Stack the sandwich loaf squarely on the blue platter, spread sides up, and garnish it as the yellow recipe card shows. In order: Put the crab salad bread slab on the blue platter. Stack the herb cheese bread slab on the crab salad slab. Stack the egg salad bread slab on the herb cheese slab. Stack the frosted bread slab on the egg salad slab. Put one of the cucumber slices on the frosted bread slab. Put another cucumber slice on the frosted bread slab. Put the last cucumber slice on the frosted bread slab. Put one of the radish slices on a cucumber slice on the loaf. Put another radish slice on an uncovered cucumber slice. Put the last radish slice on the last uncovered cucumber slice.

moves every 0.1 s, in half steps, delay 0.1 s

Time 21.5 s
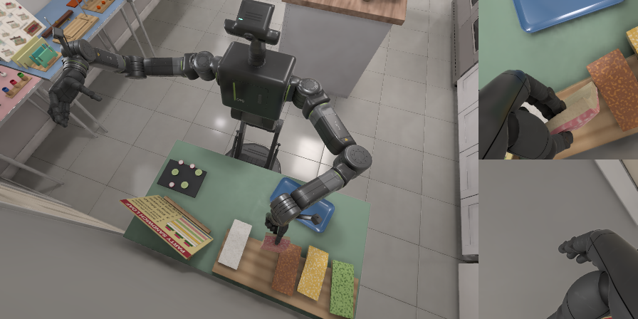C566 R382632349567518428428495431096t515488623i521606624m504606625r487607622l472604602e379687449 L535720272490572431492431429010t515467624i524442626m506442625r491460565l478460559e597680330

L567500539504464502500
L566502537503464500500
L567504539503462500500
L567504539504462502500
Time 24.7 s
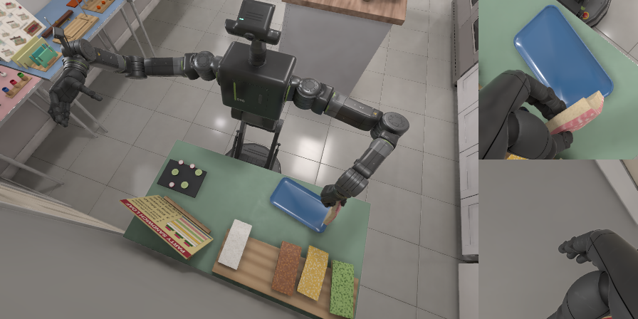C566 R383631349567518428428495431096t515488623i521606624m504606625r487607622l472604602e379687448 L595725305551579466566439457010t515467624i524442626m506442625r491460565l478460559e635682363

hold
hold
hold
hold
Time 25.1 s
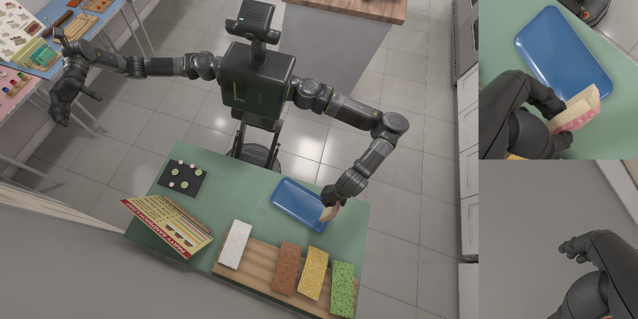C566 R383631349567518428428495431096t515488623i521606624m504606625r487607622l472604602e379687448 L595725305551579466566439457010t515467624i524442626m506442625r491460565l478460559e635682363

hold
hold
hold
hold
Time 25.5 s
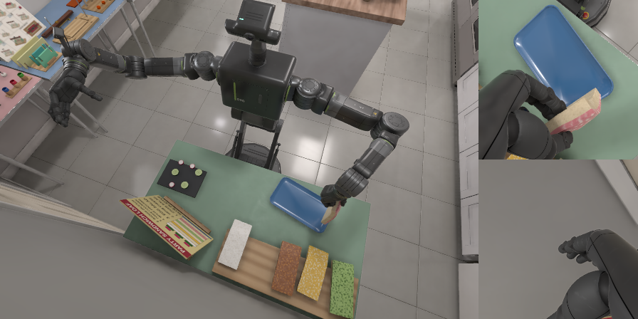C566 R383631349567518428428495431096t515488623i521606624m504606625r487607622l472604602e379687448 L595725305551579466566439457010t515467624i524442626m506442625r491460565l478460559e635682363

hold
L501518501
L503538500
L503548500
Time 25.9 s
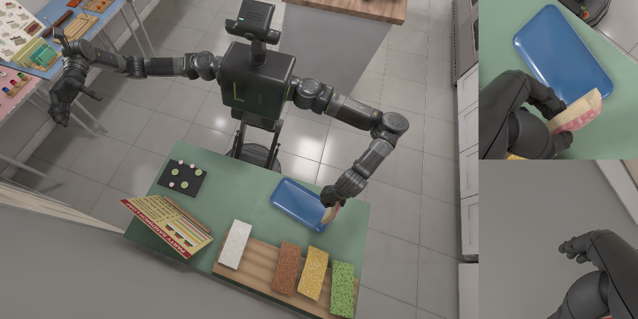C566 R383631349567518428428495431096t515488623i521606624m504606625r487607622l472604602e379687448 L595729305551579466566439457010t515467624i524442626m506442625r491460565l478460559e635682364

L501550501
L493548507
L479542516499500499500
L457534530497500497500
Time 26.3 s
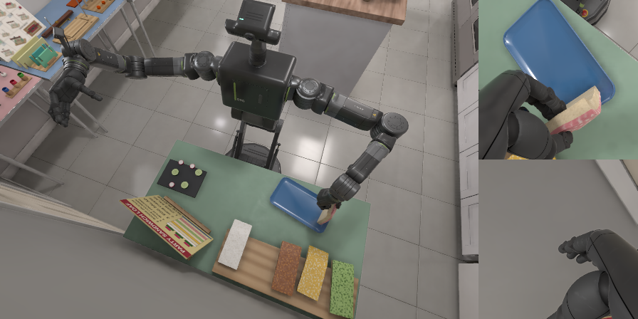C566 R383631349567518428428495431096t515488623i521606624m504606625r487607622l472604602e379687448 L593741307552578465565438457009t515467624i524443626m506443625r491460565l478460559e636684364

L437526541497500497500
L430528545496500496500
L434532543496498493500e478508466
L436540542495498491500e471506459
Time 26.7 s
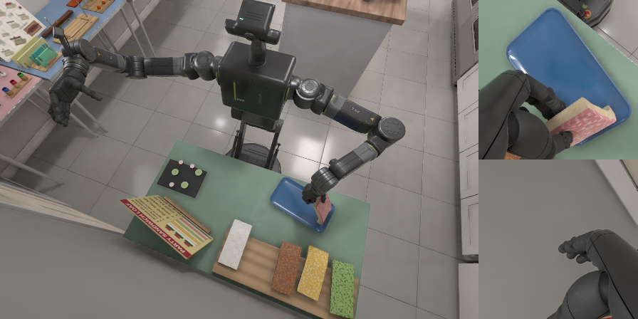C566 R383631349567518428428495431096t515488623i521606624m504606625r487607622l472604602e379687448 L580746315555575464563434459009t515467624i524443626m506443625r491460565l478460559e632686358

L439546539495500491500e465514456
L444554537495500491500
L449560536493498490500
L455564530492500491500
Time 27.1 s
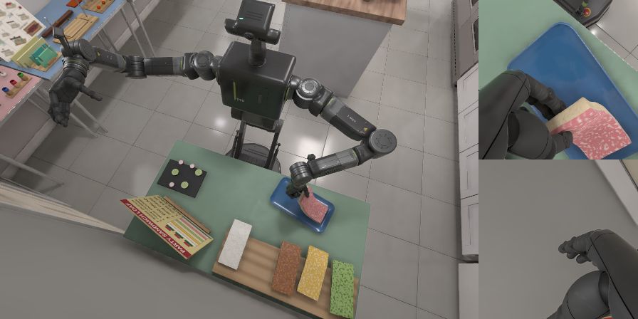C566 R383631349567518428428495431096t515488623i521606624m504606625r487607622l472604602e379687449 L567758323561569461558428463009t515467624i524443626m506443625r491460565l478460559e623691348

L459564526492500491500
L466560522495500491500
L475552517496500493500
L482544513495500494500
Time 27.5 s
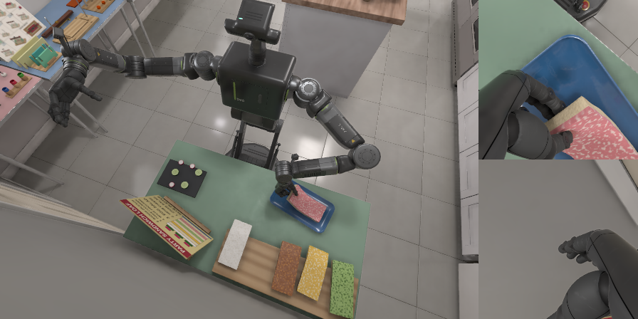C566 R382631349567518428428495431096t515488623i521606624m504606625r487607622l472604602e379687449 L560771327565563458553422466009t515467624i524443626m506443625r491460565l478460559e613700341

L488534511496500496500
L494518505497500497500
hold
hold
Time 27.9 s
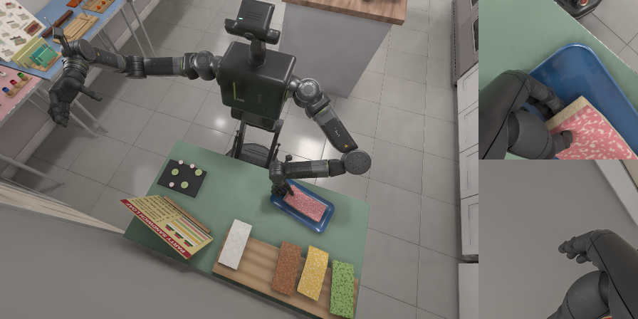C566 R382631349567518428428495431096t515488623i521606624m504606625r487607622l472604602e379687449 L558776329567560456551420468009t515467624i524443626m506443625r491460565l478460559e609703339

hold
hold
hold
L503500500
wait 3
Lt500499500i500500499m501500500
Lt500504500i500495500m500495500
Lt500508500i500489500m500489500l501500501
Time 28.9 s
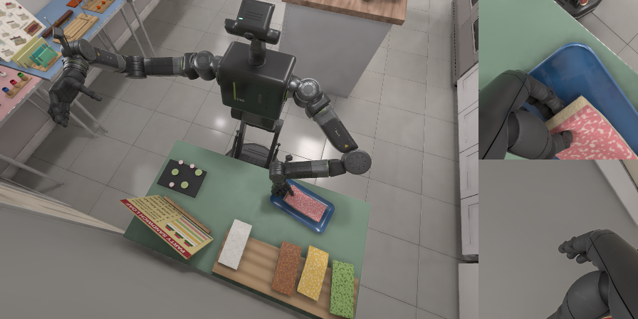C566 R382631349567518428428495431096t515488623i521606624m504606625r487607622l472604602e379687449 L558776329567560456551420468014t515469624i524440626m506440625r491460565l478460559e609703340

Lt500509500i500488500m500488500r500500501
Li500490499
Li500494499
hold
